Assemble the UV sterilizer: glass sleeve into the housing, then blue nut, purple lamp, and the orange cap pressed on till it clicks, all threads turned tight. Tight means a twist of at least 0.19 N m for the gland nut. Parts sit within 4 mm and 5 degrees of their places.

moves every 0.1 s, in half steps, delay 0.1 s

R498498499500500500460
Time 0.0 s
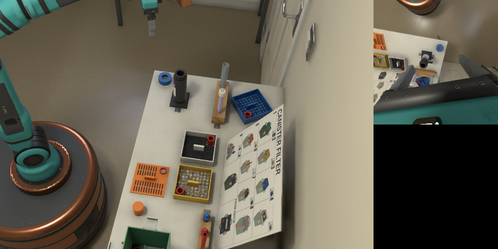C555 R481742519500600500476500597110

R508502498500500500460
R522508497500500500460
R544518493500500500461
R566528492
R588536489
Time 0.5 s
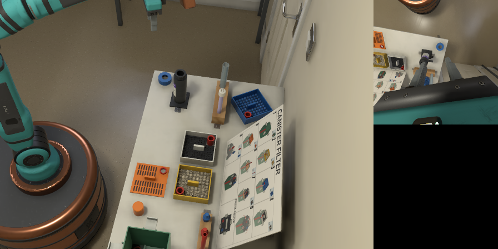C555 R485744518500600500476500597046

R608544486
R620550485
R626552483
R628554485
R628552485
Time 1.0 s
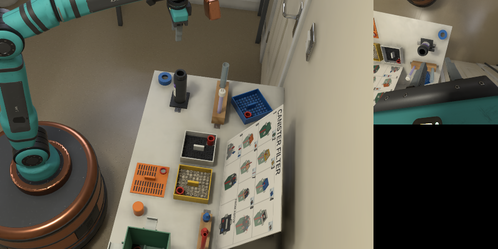C555 R505752516499600500476500597046

R628554485
R628554483
R628554483
R626554483
R614554486
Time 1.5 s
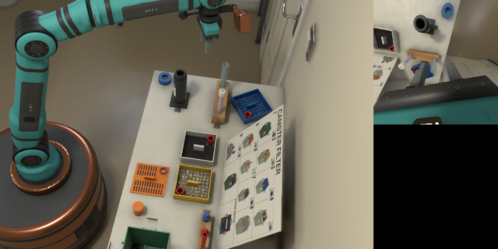C555 R533764513499600500476500597046

R596554489
R570550491
R544542493
R522528497
hold
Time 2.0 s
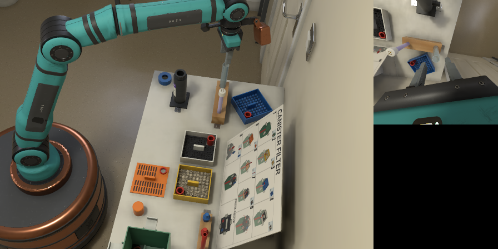C555 R549775511499600500476500597046

R502506500
hold
hold
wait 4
R496494501
hold
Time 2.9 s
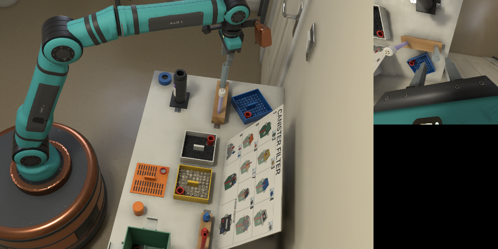C555 R550776511500600500476500597046

hold
hold
hold
R498510500
R498524500
R498540500
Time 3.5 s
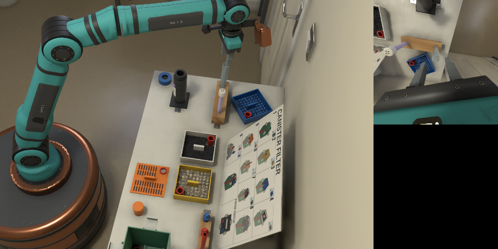C555 R550777511500600500476500597046

R498548500
R498546500
R498538500
R498524500
hold
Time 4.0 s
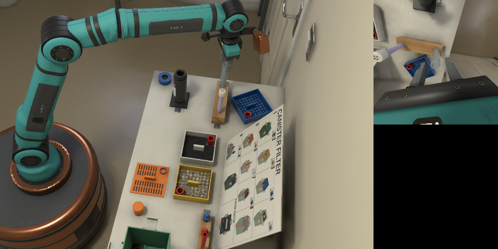C555 R550785511500600500476500597046

hold
hold
hold
R498498500500500498473
hold
hold
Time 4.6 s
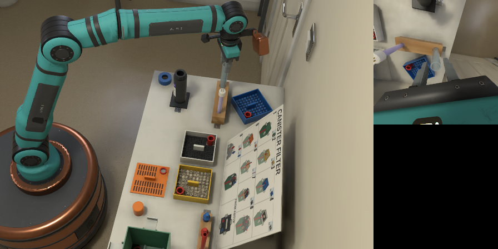C555 R550787511500600500476500597038

hold
R498488500
R498472500500500500492
R498446499
R498420499
R498396499
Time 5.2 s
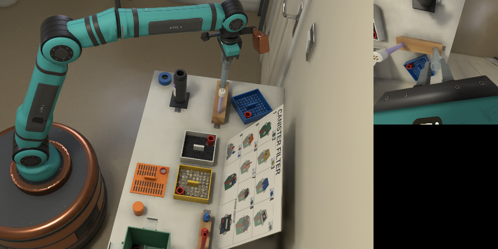C555 R550784511500600500476500597024

R498374499
R491362498
R478356495
R459362492
R433374486
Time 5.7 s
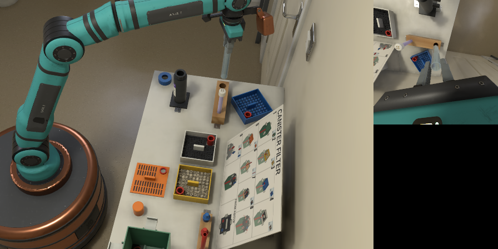C555 R549760511500600500476500597024

R406400478
R382430471
R369458468
R362480466
R369496468
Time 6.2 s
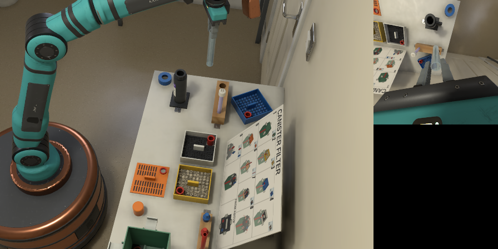C555 R532742507501600500476500597024

R382506471
R406514478
R435520485
R463518491
R483512496
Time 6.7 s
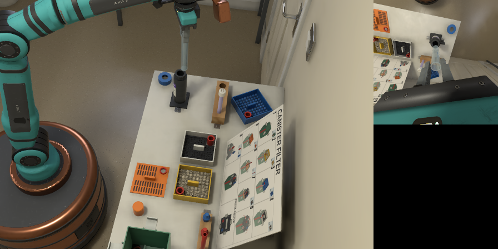C555 R510743502501600500476500597024

R491504498
hold
hold
hold
hold
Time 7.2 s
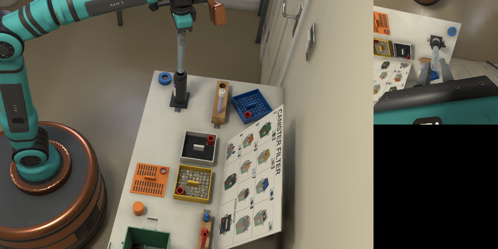C555 R508745501500600500476500597024

hold
R498508500
R498520500
R498532499
R498538499
R498554499
R498572500
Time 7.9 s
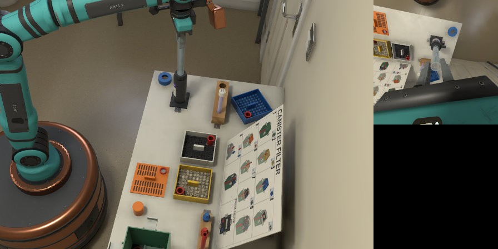C555 R508749501500600500476500597024

R498592500
R498604500
R498608499
R498606499502500500500
R498592499
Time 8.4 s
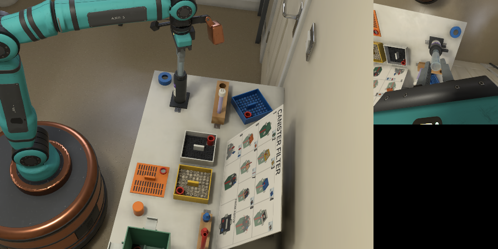C555 R508767501500600500476500597024

R498574499
R498554500
R496536501
R498520500
hold
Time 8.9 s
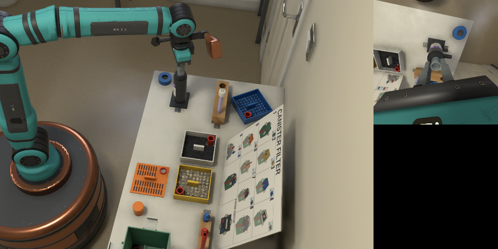C555 R508782501500600500476500597024

hold
hold
R498500499500500500540
R498500499500500500540
R498500499500500500540
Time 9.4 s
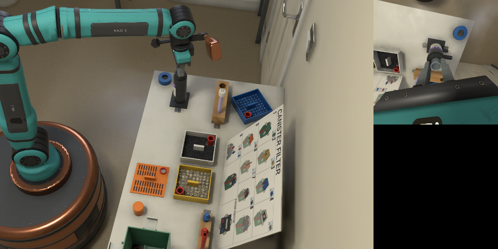C555 R508783501500600501476500597026

R498498500500500500525
hold
hold
R498488500500498500500
R498470500500492500500
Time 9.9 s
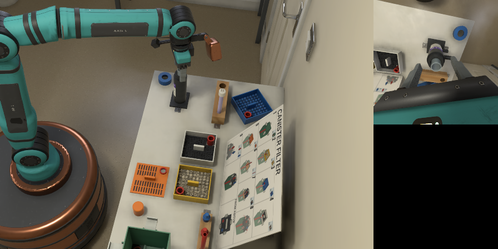C555 R508784501500600501476499597072

R494456508500482500500
R484448520500468500500
R475452539500458498500
R466464554500452500500
R460476563500448500500
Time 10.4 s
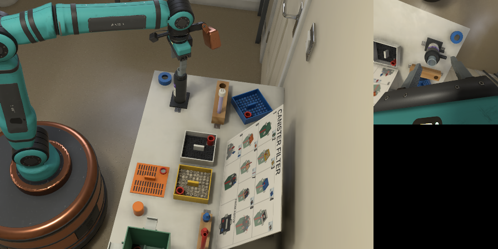C555 R506777504500600500463500593072

R457488568500448500500
R458498570500446500500
R455510569500446500500
R460524563500446500500
R464538556502448500500
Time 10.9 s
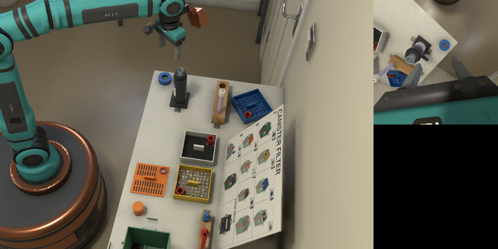C555 R498775518500600500429500571072

R470552546502448500500
R477566532500448502500
R486574520500448502500
R492578510500448502500
R497580503502448500500
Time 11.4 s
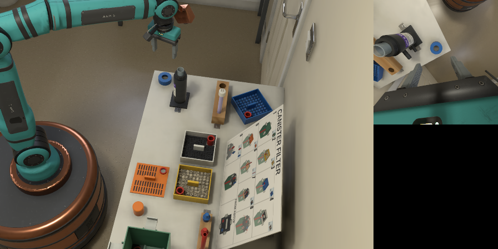C555 R493785526500600500410500544072

R496580501502446500500
R498580499500446500500
R498580499500446500500
R500580500500452500500
R498580499500458500500
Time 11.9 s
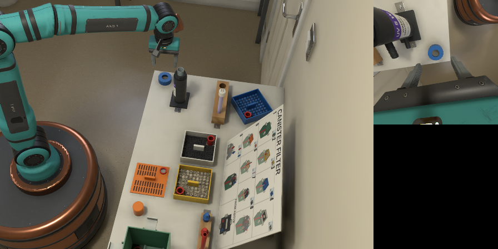C555 R493803526500600500400500505072

R498574499500470500500
R498562499
R498544499
hold
hold
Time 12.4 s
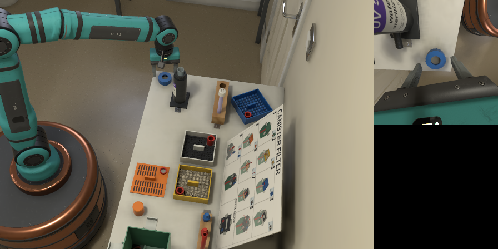C555 R493817526500600500401500488072

hold
hold
R500498500
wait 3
R498498499
R498502499
R498508499
R498512499
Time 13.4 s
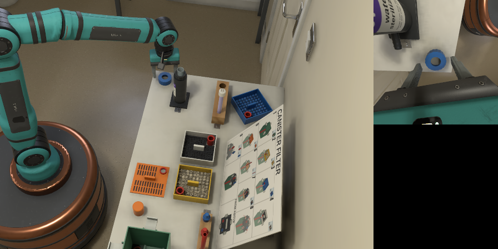C555 R493818526500600500401500489072

R500512500
R500512500
R500512500
R500514498
R498514499
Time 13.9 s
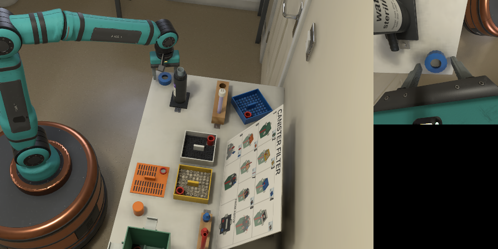C555 R493821526500600500401500489072

R498514499
R498512499
R500508498
hold
hold
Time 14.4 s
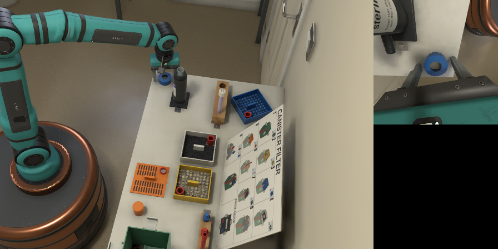C555 R493823526500600500401500489072

hold
hold
hold
R498498500502500500470
hold
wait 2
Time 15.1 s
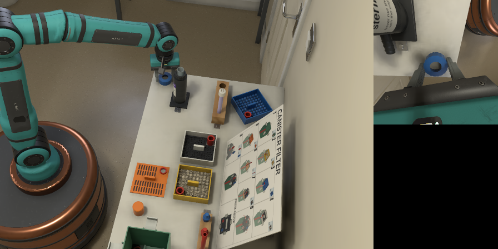C555 R493823526500600501401500489053

R498488499
R498470499
R500442498500492500500
R500412498500482498500
R500386498500470500500
R498362499500460500500
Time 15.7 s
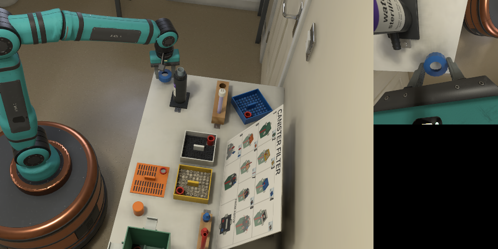C555 R493817526500600501401500485053

R502354493500456500500
R511354479500454500500
R524366455500452500500
R542382428500452500500
R553398407498452500500
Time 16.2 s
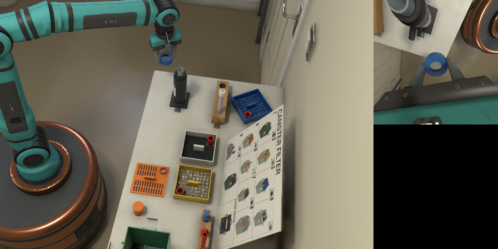C555 R495790524500600501410500457053

R558412399498454500500
R555434404498460500500
R545464417498466500500
R534496438498476500500
R521518462498484499500
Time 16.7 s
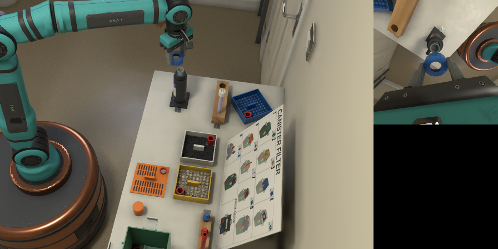C555 R505774506499600501427500432053

R509524479500492498500
R502518491
hold
hold
hold
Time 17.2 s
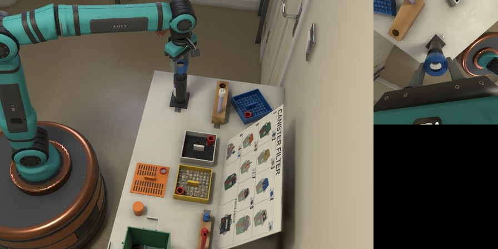C555 R508777501500600500432500427053

R498498500
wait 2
R498500500
R499504502
R499508502
R499510502
R498510500
R498510500
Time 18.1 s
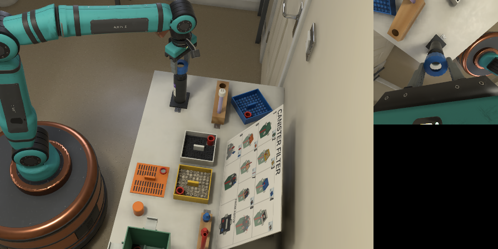C555 R508778501500600500431500427053

R498510499
R498510499
R500510498
R500510500
R498512500
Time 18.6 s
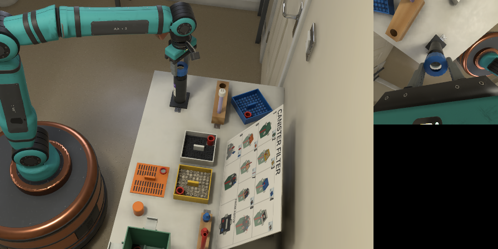C555 R508781501500600500431500427053

R498512500
hold
R498504500
hold
hold
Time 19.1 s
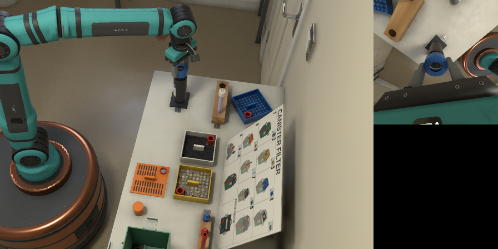C555 R508783501500600500431500427053

hold
R498504499
R498510499500504500500
R498510499500522500500
R498506500500548500500
R498502500500586500500
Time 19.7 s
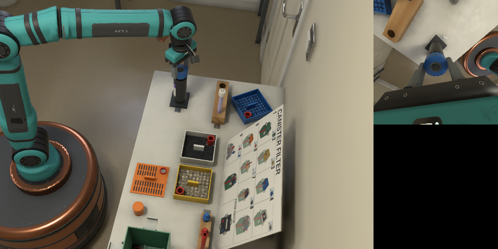C555 R508785501500600500429500429053

R498502500500616500500
R498502500500636500500
R498502500500646500500
R498502500500648500500
R498502500500650500500
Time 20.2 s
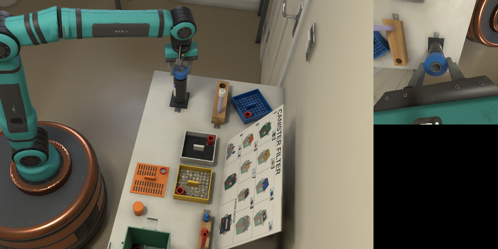C555 R508785501500600501400500495053

R498502500500650500500
R498502500500650500500
R498502500500650500500
R498502500500644500500
R498502500500620500500
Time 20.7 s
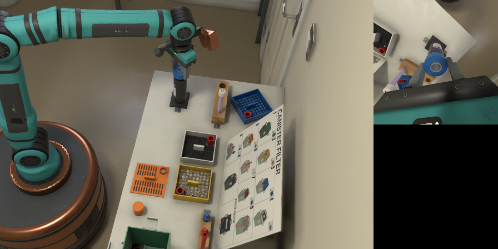C555 R508785501500600500443500583053

R498502500500590500500
R498502500500568500500
R498502500500556500500
R498502500500552500500
R498502500500556500500
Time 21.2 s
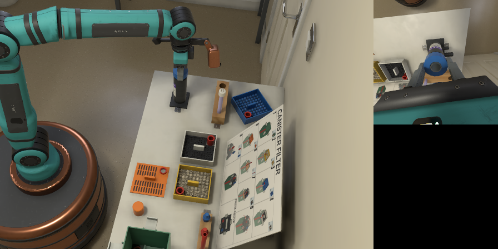C555 R508785501500600500501500600053

R498502500500580500500
R498502500500610500500
R498502500500634500500
R498502500500644500500
R498502500500648500500
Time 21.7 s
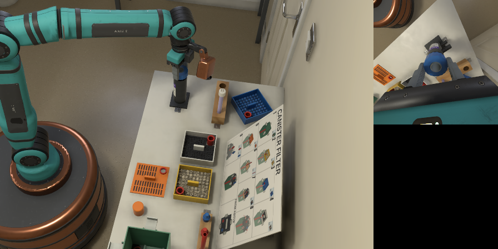C555 R508785501500600500551500586053

R498502500500648500500
R498502500500650500500
R498502500500650500500
R498502500500650500500
R498502500502650500500
